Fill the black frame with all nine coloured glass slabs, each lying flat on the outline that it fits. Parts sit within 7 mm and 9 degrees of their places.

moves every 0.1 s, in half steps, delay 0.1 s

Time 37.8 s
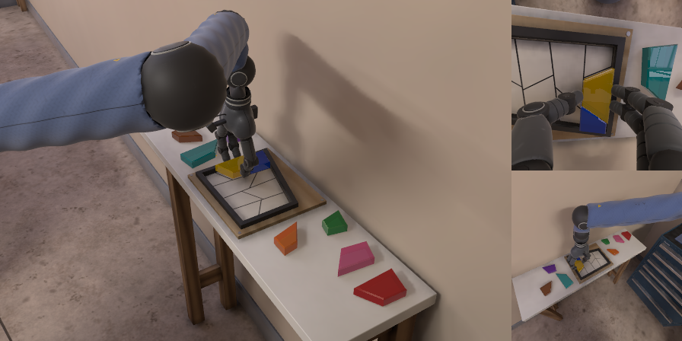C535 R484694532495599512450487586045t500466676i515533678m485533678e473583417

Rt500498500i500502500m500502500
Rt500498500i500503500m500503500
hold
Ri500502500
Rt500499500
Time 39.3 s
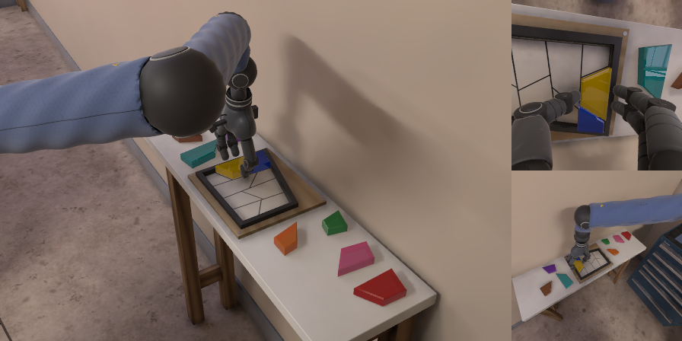C535 R484694533493599515450483585054t500461676i515537678m485537678e472584415

R497476499499500498500
R498458496499500494500t500499500i500502500m500501500
R507440487497500490500
R518432475496498484500
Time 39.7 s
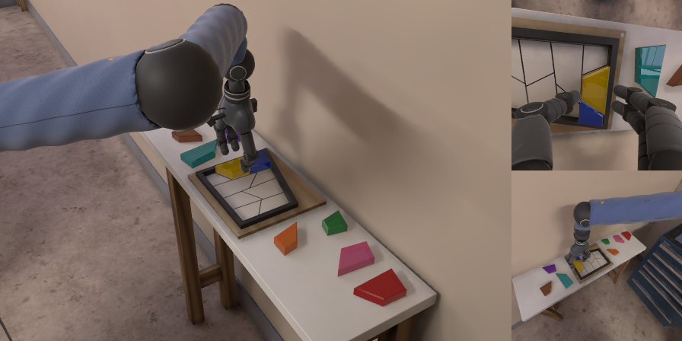C535 R484688532496599515450485585055t500460677i515538678m485538678e471581414

R536446454495496478500
R552466436494494476500
R562484429491494475500
R565494427491494475500
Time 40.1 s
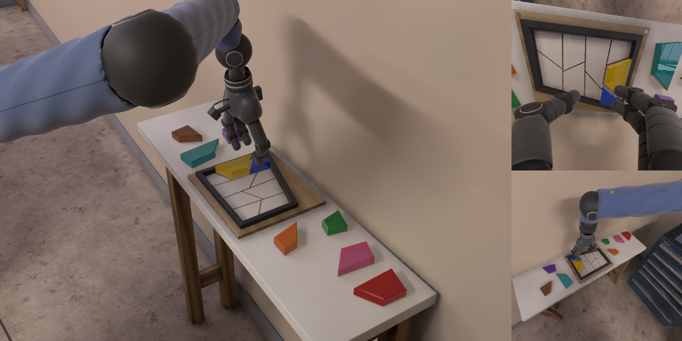C535 R494679521511599511445497584056t500460677i515539678m485538678e465569409

R564498425492494472500
R563496426492494472500
R562496424492494477500
R564498425492494481500e473474474
